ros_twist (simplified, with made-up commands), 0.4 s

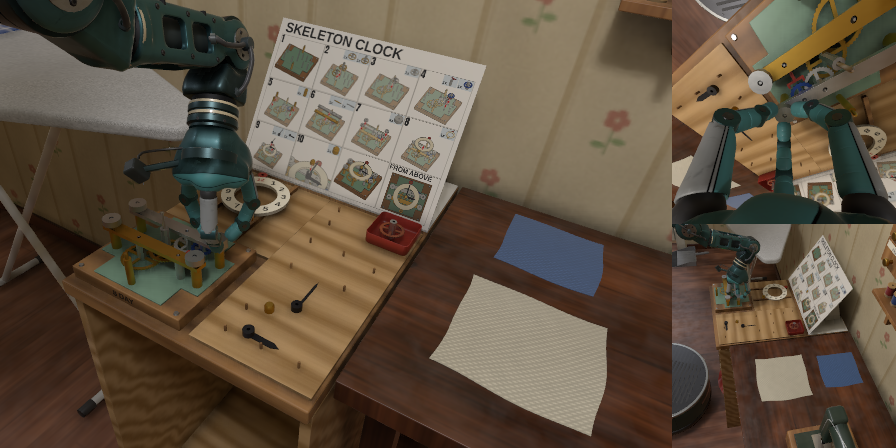R 426 142 840, 1 -1 -100, 64 77 0, 18, tips 0 -17 152, 16 9 152, -14 8 152. Base. Camera 170 -355 1263, 56 59 -58, 76 -64 9

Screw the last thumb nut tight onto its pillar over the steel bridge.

twist: {linear: {x: 0.000, y: 0.000, z: -0.001}, angular: {x: 0.01, y: -0.01, z: -2.06}}
gripper: {position: 0.003}
thumb: {thumb_x: 0.000, thumb_y: -0.003, thumb_z: 0.001}
index: {index_x: 0.002, index_y: -0.003, index_z: 0.000}
middle: {middle_x: -0.001, middle_y: -0.002, middle_z: -0.001}
cmd_vel: {linear: {x: 0.000, y: 0.000}, angular: {z: 0.000}}
